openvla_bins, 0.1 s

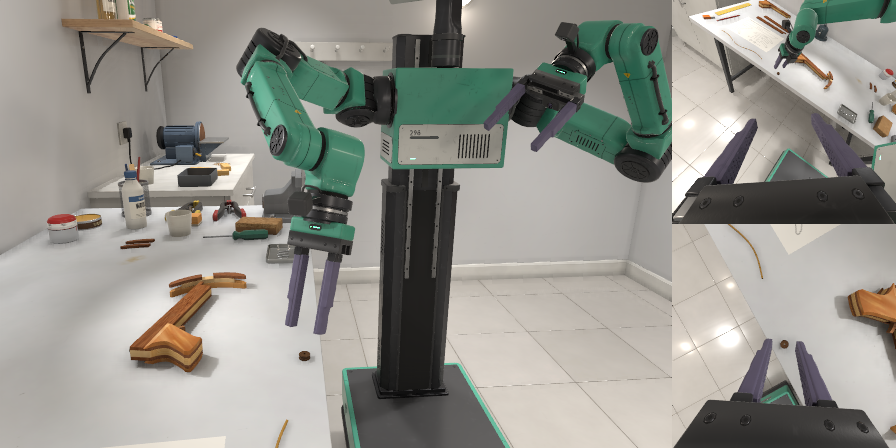R -40 132 639, -17 98 -4, -88 -14 46, 34. L 295 -152 780, -68 71 -14, -64 -49 59, 80. Camera 363, 0 -96 -28

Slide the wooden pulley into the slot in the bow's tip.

128 132 129 128 128 128 108 128 128 128 128 128 128 255
